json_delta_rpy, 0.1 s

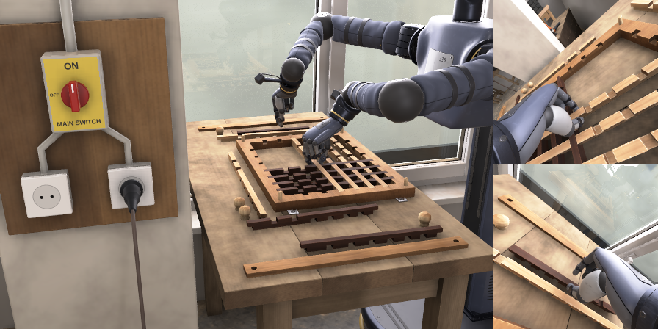R 477 -338 46, 0 0 -100, -1 -100 0, 10, tips 15 29 124, 15 65 126, 6 43 74, -10 40 66, -21 39 59. L 463 -1 22, 0 -1 -100, -100 -1 0, 2, tips 15 -35 124, 16 -58 126, 7 -45 62, -10 -43 56, -22 -42 51. Base. Camera 932 1355 587, -18 -91 -37, -98 20 -2

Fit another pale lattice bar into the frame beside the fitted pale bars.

{"right": {"grip": 0.11}, "left": {"grip": 0.01, "thumb": {"thumb_x": -0.5, "thumb_y": 4.6, "thumb_z": 1.0}, "index": {"index_x": -0.5, "index_y": -4.1, "index_z": 1.0}}}
